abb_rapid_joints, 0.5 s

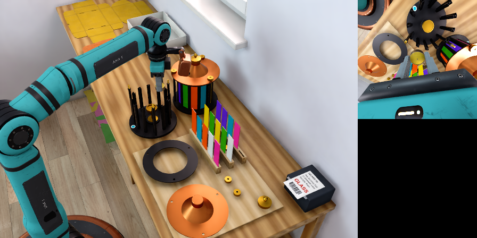R joints -14 -3 94 0 89 50, 606 139 252, 0 0 -100, 58 82 0, 37. Camera 84 -806 1072, 39 62 -68, 83 -56 -3
MoveAbsJ [-14.5,-3.3,93.7,-0.3,89.3,49.6], vmax, fine, tool0;
g_MoveTo 36.8;

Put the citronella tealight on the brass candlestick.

MoveAbsJ [-21.8,-1.8,96.2,0.1,85.2,60.0], vmax, fine, tool0;
g_MoveTo 30.8;
